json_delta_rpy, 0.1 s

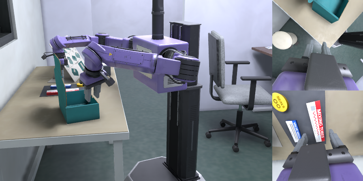R 513 -357 97, -1 0 -100, 17 99 0, 76. L 484 282 180, -1 -42 -91, -94 -30 15, 32. Base. Camera 758 1451 585, -35 -88 -31, -93 38 -2

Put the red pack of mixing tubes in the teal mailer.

{"right": {"position": {"x": 0.5, "y": 0.3, "z": -7.9}, "rotation": {"roll": -0.1, "pitch": -0.3, "yaw": 0.0}}}
